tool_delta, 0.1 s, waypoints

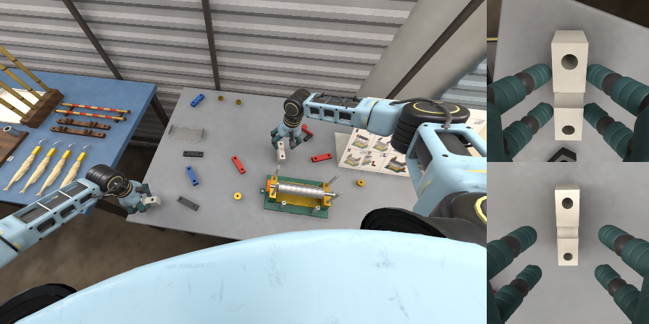R 169 641 429, 0 100 0, -100 0 0, 46, tips 18 -31 131, 19 31 131, -19 31 131, -19 -31 131. L -381 696 200, 0 100 0, -16 0 99, 25, tips 18 21 131, 19 -20 130, -19 -20 130, -19 21 130. Base. Camera 741, 0 88 47, 100 0 0

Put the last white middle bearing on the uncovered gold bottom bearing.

R500500500500501500499t500499501i500500500m500501500r500500500 L499501499500500500494t500496501i500502501m500502501r500497501 B500500500
